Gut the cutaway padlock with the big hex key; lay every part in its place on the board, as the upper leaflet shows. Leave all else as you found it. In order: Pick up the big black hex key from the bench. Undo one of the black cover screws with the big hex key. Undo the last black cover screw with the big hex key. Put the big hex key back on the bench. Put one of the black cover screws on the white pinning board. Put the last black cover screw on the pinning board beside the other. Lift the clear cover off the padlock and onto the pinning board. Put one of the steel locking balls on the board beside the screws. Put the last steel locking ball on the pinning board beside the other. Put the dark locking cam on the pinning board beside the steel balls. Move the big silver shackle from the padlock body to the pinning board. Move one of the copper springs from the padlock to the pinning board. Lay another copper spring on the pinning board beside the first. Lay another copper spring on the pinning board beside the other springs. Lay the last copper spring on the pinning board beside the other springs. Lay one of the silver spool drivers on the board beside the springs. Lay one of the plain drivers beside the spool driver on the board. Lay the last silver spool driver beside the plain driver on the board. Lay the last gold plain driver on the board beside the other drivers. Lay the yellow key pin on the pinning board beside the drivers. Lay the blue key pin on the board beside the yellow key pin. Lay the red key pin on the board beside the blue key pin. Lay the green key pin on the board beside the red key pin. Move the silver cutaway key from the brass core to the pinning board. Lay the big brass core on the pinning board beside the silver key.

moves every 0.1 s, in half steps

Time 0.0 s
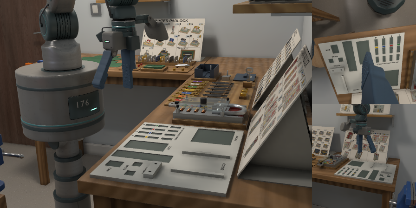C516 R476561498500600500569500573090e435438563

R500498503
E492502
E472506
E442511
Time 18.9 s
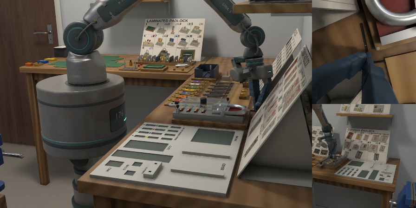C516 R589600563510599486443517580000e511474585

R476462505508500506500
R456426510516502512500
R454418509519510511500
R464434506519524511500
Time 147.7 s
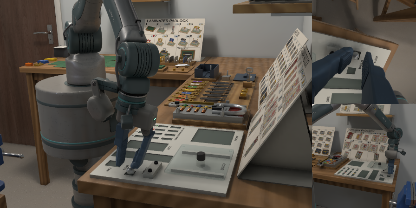C516 R475596449481598507408480533025e460478519

hold
R502460506500500500497
R508430516498500501500
R526438544492500503500
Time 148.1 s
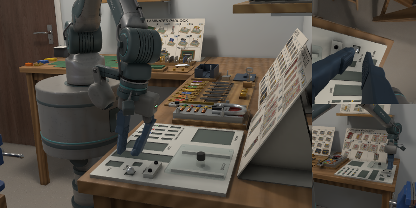C516 R477587452481598505408480533022e459473522

R546468571487502505500
R556486584483502506500
R558494586483502506500
R555496584486502507500
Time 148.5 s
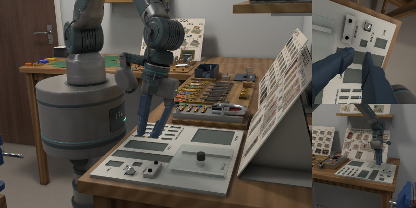C516 R489584469476597494409480537022e465462536

R556496584486502507500
R557496586485502505500
R557496586485502505500
R555496586486504507500
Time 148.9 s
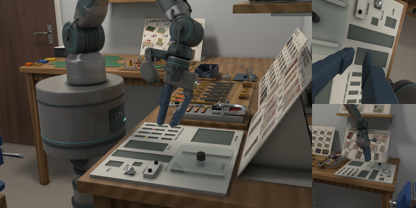C516 R502584487471594482411480540022e473457549

R557496585487504505500
R557496587487502505500
R555496586486502508500
R557496585486502508500
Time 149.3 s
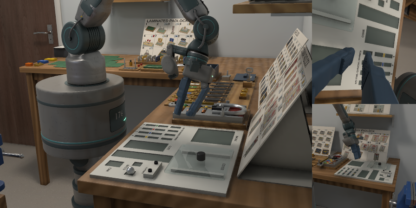C516 R515584506466590472413480544022e482455560

R557498585485502506500
R556496587485502506500
R557496587485502506500
R556496585485504506500
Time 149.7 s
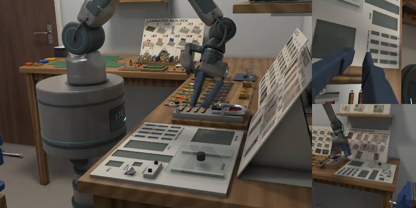C516 R528583524461584462414482548022e492458572

R555496586488504507500
R556496585488502507500
R556496585485502506500
R556496585485502506500
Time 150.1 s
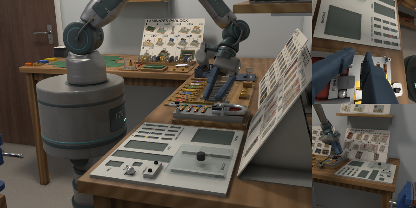C516 R540583543456577454416483552022e502463584

R553498582486502508500
R543514564490502507500
R531528545493502503500
R514522522
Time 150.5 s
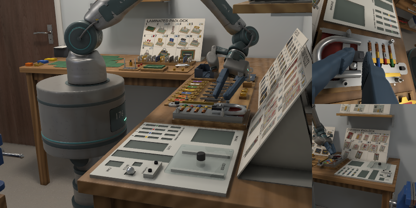C516 R550586556452571449418483554022e511473593

R501506506500500500500
hold
hold
hold
R499498498
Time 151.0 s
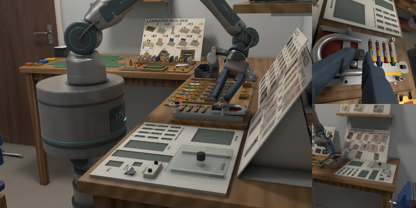C516 R550587556452571449418483554022e512474594

R498502496
R497510497
R497518497
R498520496
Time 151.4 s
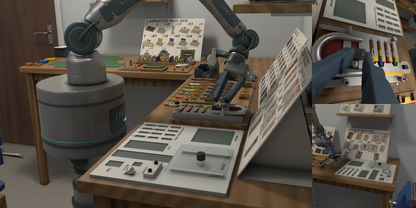C516 R550589556452571449418483554022e513475594

R499518498
R497516499
R497512499
hold
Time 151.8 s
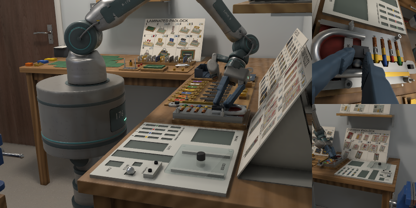C516 R550593556452571449418483554022e514478594

hold
R501500497
R505498496
R505494496
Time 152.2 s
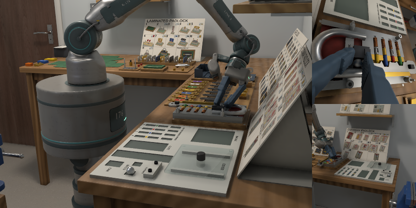C516 R550593555452571449418483554022e515478593

R503490497
R504488498
R505488498
R505488498
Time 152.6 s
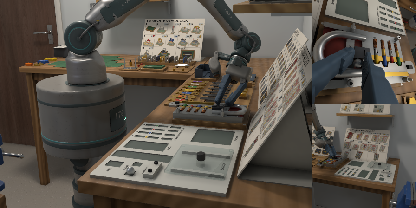C516 R551591555452571449418483554022e514478593

R507488495
R507490495
R507492495
R507496497
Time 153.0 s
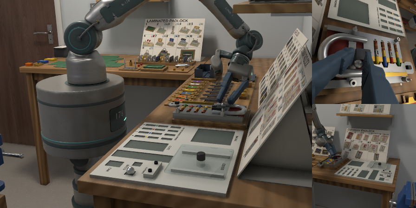C516 R553589554452571449418483554022e514477593

R507498497
hold
hold
R497496499
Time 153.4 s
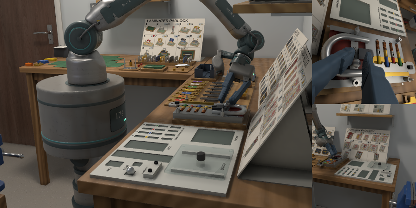C516 R554589554452571449418483554022e514478593

hold
hold
hold
R497498497
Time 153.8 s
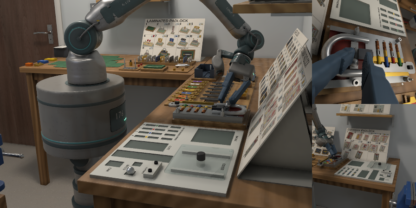C516 R554589554452571449418483554022e514478593

R494498496
hold
hold
hold
R503498497484498507506
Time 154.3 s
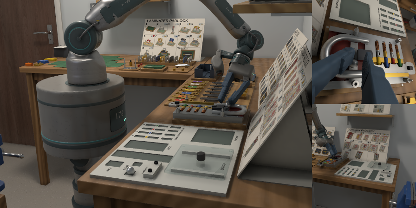C516 R553589554452571449418483554022e514478593

R507500495471496513500
R506508499478496510500
R500510500491498504500
R497510497
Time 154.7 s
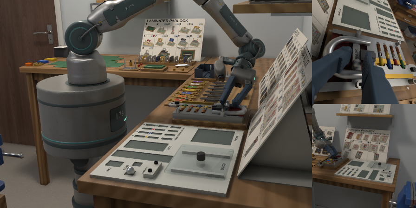C516 R555591553449560438417486555028e519485596

R497512497
R497508499
hold
hold
R497502499502500499485
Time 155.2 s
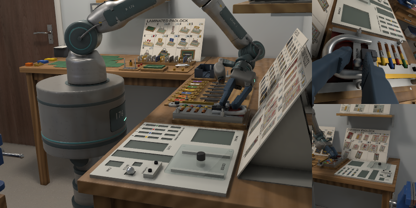C516 R555592553449560438417486555028e519486596

hold
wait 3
R497500497500500500493
hold
hold
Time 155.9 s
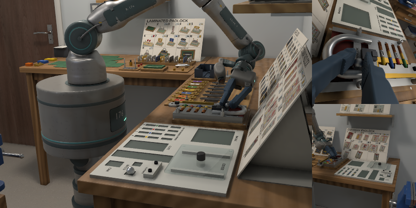C516 R555593553449560438418486555018e520487596

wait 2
R497488497
R497478497
R496472500
R496474500
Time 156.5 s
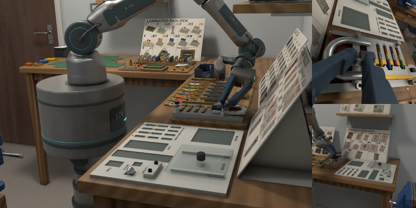C516 R555589553449560438417486555019e518484596

R498482501
hold
R497496499
hold
hold
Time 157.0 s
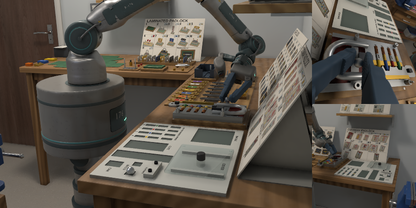C516 R555587553449560438418486555019e518483596

hold
R474494470507500497500
R450492438515498494500
R437494422520498490500
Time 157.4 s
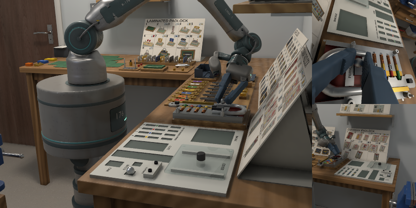C516 R548587545451566443417484553019e514477591

R436498422520498490500
R436500423520498492500
R436502423520498492500
R436502422520498490500
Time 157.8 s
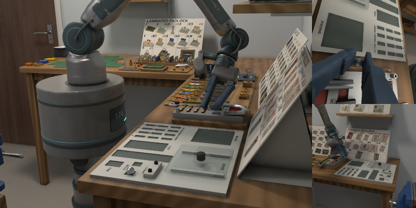C516 R534588528457577453415482549019e503466579

R437500422520498490500
R435500423520498490500
R436500424518498491500
R438498424518498491500
